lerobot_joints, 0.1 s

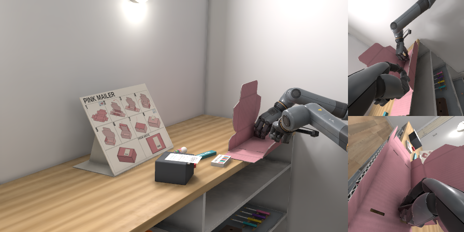R joints 14 27 -14 101 51 -64 -57, 600 -186 871, 36 -4 -93, 32 94 8, 0, tips 16 39 123, 24 53 124, 6 53 125, -13 54 122. L joints -17 45 -14 140 54 -49 -35, 426 148 927, 35 -16 -92, -40 87 -30, 0, tips 37 -80 94, 30 -114 119, 6 -39 70, -13 -37 62. Torso joints 701. Base. Camera -73 1748 1406, 50 -84 -22, -86 -52 2
{"right_j1.pos": 13.6, "right_j2.pos": 27.0, "right_j3.pos": -13.9, "right_j4.pos": 101.1, "right_j5.pos": 50.8, "right_j6.pos": -64.3, "right_j7.pos": -57.1, "right_grip.pos": 0, "right_thumb_x.pos": 15.8, "right_thumb_y.pos": 39.1, "right_thumb_z.pos": 123.2, "right_index_x.pos": 24.0, "right_index_y.pos": 53.0, "right_index_z.pos": 123.6, "right_middle_x.pos": 5.6, "right_middle_y.pos": 53.1, "right_middle_z.pos": 125.2, "right_ring_x.pos": -13.2, "right_ring_y.pos": 53.7, "right_ring_z.pos": 121.6, "left_j1.pos": -16.9, "left_j2.pos": 45.3, "left_j3.pos": -14.2, "left_j4.pos": 139.8, "left_j5.pos": 53.6, "left_j6.pos": -48.7, "left_j7.pos": -35.0, "left_grip.pos": 0, "left_thumb_x.pos": 37.3, "left_thumb_y.pos": -79.6, "left_thumb_z.pos": 94.5, "left_index_x.pos": 30.0, "left_index_y.pos": -114.2, "left_index_z.pos": 118.9, "left_middle_x.pos": 5.6, "left_middle_y.pos": -39.3, "left_middle_z.pos": 69.7, "left_ring_x.pos": -12.9, "left_ring_y.pos": -37.3, "left_ring_z.pos": 61.7, "t1.pos": 701.5, "forward.pos": 0.0, "left.pos": 0.0, "turn_left.pos": 0.0}

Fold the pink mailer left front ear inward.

{"right_j1.pos": 14.1, "right_j2.pos": 26.7, "right_j3.pos": -14.1, "right_j4.pos": 98.9, "right_j5.pos": 51.2, "right_j6.pos": -63.8, "right_j7.pos": -57.8, "right_grip.pos": 0, "right_thumb_x.pos": 19.3, "right_thumb_y.pos": 57.9, "right_thumb_z.pos": 116.3, "right_index_x.pos": 23.0, "right_index_y.pos": 46.0, "right_index_z.pos": 120.8, "right_middle_x.pos": 5.6, "right_middle_y.pos": 45.7, "right_middle_z.pos": 122.0, "right_ring_x.pos": -13.1, "right_ring_y.pos": 50.1, "right_ring_z.pos": 120.3, "left_j1.pos": -16.1, "left_j2.pos": 44.8, "left_j3.pos": -15.2, "left_j4.pos": 139.0, "left_j5.pos": 52.9, "left_j6.pos": -48.8, "left_j7.pos": -34.7, "left_grip.pos": 0, "left_thumb_x.pos": 35.3, "left_thumb_y.pos": -77.6, "left_thumb_z.pos": 94.5, "left_index_x.pos": 29.3, "left_index_y.pos": -109.6, "left_index_z.pos": 120.9, "left_middle_x.pos": 5.6, "left_middle_y.pos": -39.6, "left_middle_z.pos": 65.3, "left_ring_x.pos": -12.5, "left_ring_y.pos": -37.3, "left_ring_z.pos": 59.3, "t1.pos": 700.9, "forward.pos": 0.0, "left.pos": 0.0, "turn_left.pos": 0.0}
